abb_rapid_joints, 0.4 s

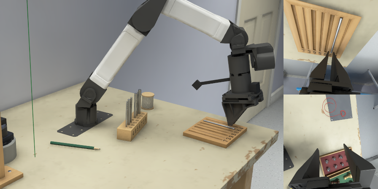R joints -40 -17 125 68 66 54, 266 -339 123, 32 27 -91, 95 -9 31, 75. L joints -24 34 80 56 84 -28, 447 475 35, 22 -2 -98, 9 100 0, 13. Camera 807 -725 544, -45 83 -34, 87 49 3
T_ROB_R: MoveAbsJ [-40.0,-17.4,125.3,67.6,65.7,53.6], vmax, fine, tool0;
T_ROB_R: g_MoveTo 75.0;
T_ROB_L: MoveAbsJ [-23.9,33.6,79.6,55.6,84.0,-28.3], vmax, fine, tool0;
T_ROB_L: g_MoveTo 12.6;

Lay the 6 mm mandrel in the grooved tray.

T_ROB_L: MoveAbsJ [-26.6,21.8,85.3,59.5,83.0,-30.5], vmax, fine, tool0;
T_ROB_L: g_MoveTo 39.6;
